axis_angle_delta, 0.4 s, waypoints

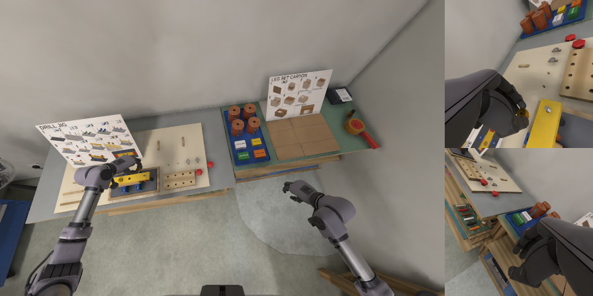R 310 -320 188, 0 0 -100, 82 57 0, 22, tips 15 29 124, 22 66 126, 5 65 125, -11 40 66, -27 38 60. L 442 453 156, 0 0 -100, -86 50 0, 12, tips 15 -32 124, 22 -60 126, 5 -59 125, -12 -42 56, -28 -40 51. Base. Head 0 66. Camera 220 0 928, 41 0 -91, 0 -100 0

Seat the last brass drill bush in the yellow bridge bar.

right position: 0.0 0.0 0.0; rotation: -0.99 0.03 -0.15 0.1; gripper: 2.1; thumb: 0.0 0.1 0.0; index: 0.0 0.1 0.0; middle: 0.0 0.0 0.0; ring: 0.0 0.0 0.0; little: 0.0 0.0 -0.1
left position: -4.4 5.0 0.6; rotation: -0.88 0.42 -0.22 0.1; gripper: 0.0; thumb: 0.4 -2.3 -0.9; index: -0.1 1.6 -0.6; middle: 0.0 1.0 -0.5; ring: 0.0 -0.1 -0.1; little: 0.0 -0.1 0.0
base: 0.0 0.0 0.0
